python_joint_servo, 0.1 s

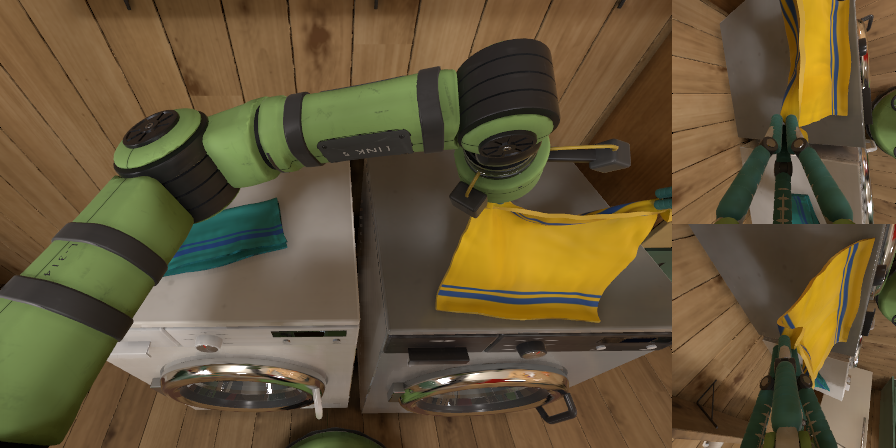R joints 46 113 -41 111 -63 55 -106, 421 -459 262, 56 18 -81, -77 -25 -59, 5. L joints 92 -8 -74 92 -117 82 22, 437 -228 263, 42 -45 -79, -90 -30 -31, 6. Torso joints 741. Camera 128 -1 557, 65 -1 -76, -1 -100 0
right.servo_j([0.795, 1.973, -0.715, 1.935, -1.106, 0.967, -1.845])
right.gripper.move(0.005)
left.servo_j([1.611, -0.144, -1.293, 1.601, -2.041, 1.434, 0.376])
left.gripper.move(0.006)
torso.move(0.741)

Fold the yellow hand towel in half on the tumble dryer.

right.servo_j([0.637, 1.743, -0.473, 1.796, -1.290, 1.100, -1.757])
right.gripper.move(0.000)
left.servo_j([1.587, -0.144, -1.308, 1.443, -2.040, 1.347, 0.232])
left.gripper.move(0.005)
